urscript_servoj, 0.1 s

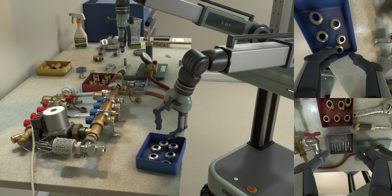R joints 26 109 235 0 -110 109, 605 -439 953, -1 0 -100, -71 -71 0, 70, tips 0 -44 144, 12 43 145, -12 43 145. L joints -4 96 261 13 -81 113, 786 65 828, 25 -24 -94, 29 -91 30, 28, tips 0 23 145, 12 -22 146, -12 -22 147. Torso joints 472. Camera 1353 737 1361, -54 -73 -43, -80 60 -1
servoj([0.4508, 1.9064, 0.235, -0.0020, -1.9148, 1.9062]) # right
rq_move(113) # right
set_thumb([0.000, -0.044, 0.144]) # right
set_index([0.012, 0.043, 0.145]) # right
set_middle([-0.012, 0.043, 0.145]) # right
servoj([-0.0696, 1.6830, 0.261, 0.2227, -1.4146, 1.9670]) # left
rq_move(199) # left
set_thumb([0.000, 0.023, 0.145]) # left
set_index([0.012, -0.022, 0.146]) # left
set_middle([-0.012, -0.022, 0.147]) # left
set_torso([0.472])

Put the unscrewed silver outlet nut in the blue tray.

rq_move(114) # right
set_middle([-0.012, 0.042, 0.145]) # right
servoj([-0.0692, 1.7159, 0.265, 0.2219, -1.4469, 1.9741]) # left
rq_move(195) # left
set_thumb([0.000, 0.024, 0.145]) # left
set_index([0.012, -0.023, 0.146]) # left
set_middle([-0.012, -0.023, 0.147]) # left
